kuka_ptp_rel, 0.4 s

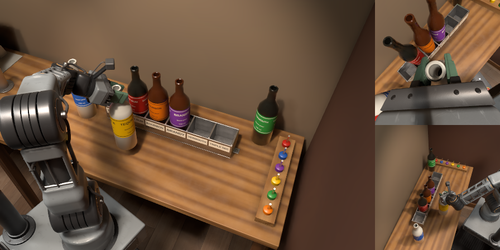R joints -51 -5 130 -62 61 -68, 384 171 1114, 71 -35 -61, -44 -90 1, 29. Torso joints 510. Camera -84 -461 1844, 52 40 -76, 62 -78 1

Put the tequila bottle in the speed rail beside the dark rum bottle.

PTP_REL {A1 -0.36, A2 6.78, A3 -12.41, A4 -0.94, A5 -9.70, A6 -13.37}
GRIP(17.8)
